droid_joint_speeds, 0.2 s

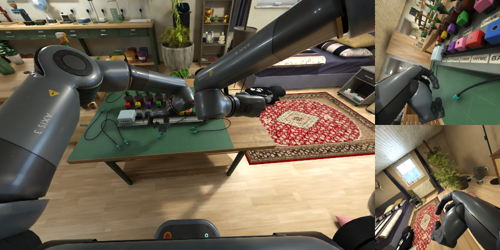R joints 141 45 -134 117 -97 101 39, 502 -245 264, 83 -43 -35, -47 -88 -1, 5, tips 17 31 107, 25 62 109, 6 44 75, -13 40 66. L joints 105 28 -117 70 -84 104 -70, 526 139 63, -40 30 -87, -39 -91 -13, 10, tips 17 -28 108, 26 -64 109, 6 -44 75, -13 -40 66. Torso joints 513. Base. Head -1 47. Camera 130 -2 527, 68 -2 -74, -3 -100 0

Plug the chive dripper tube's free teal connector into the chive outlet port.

[0.00, 0.01, -0.01, 0.00, -0.01, -0.01, 0.00, 0.94, 0.000, 0.000, 0.000, 0.000, 0.000, 0.000, 0.000, 0.000, 0.000, 0.000, 0.000, 0.000, -0.13, 0.00, 0.01, 0.03, -0.03, -0.20, 0.33, 0.90, 0.000, 0.000, 0.000, 0.000, 0.000, 0.000, 0.000, 0.000, 0.000, 0.000, 0.000, 0.000, 0.000, 0.000, 0.000, 0.00, 0.00, 0.00]
